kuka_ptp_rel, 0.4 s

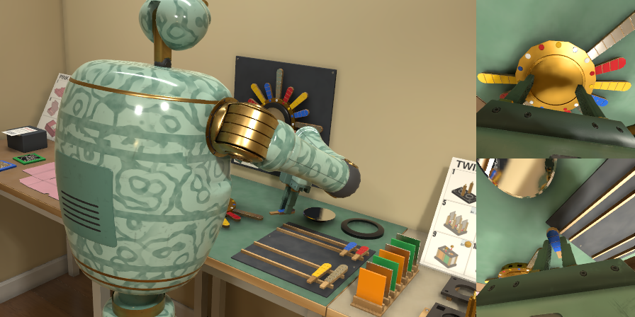R joints 68 21 -67 78 114 -117 -57, 497 -95 53, -22 14 -97, -54 -84 0, 19. L joints 98 30 -120 105 101 -73 54, 442 142 28, 0 1 -100, -68 -73 -1, 82. Torso joints 302. Base. Camera -728 -812 667, 76 56 -31, 60 -80 5

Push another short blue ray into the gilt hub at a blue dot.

R: PTP_REL {A1 1.19, A2 -12.79, A3 -1.43, A4 -11.69, A5 -7.48, A6 8.21, A7 11.36}
R: GRIP(0.0)
L: GRIP(87.6)
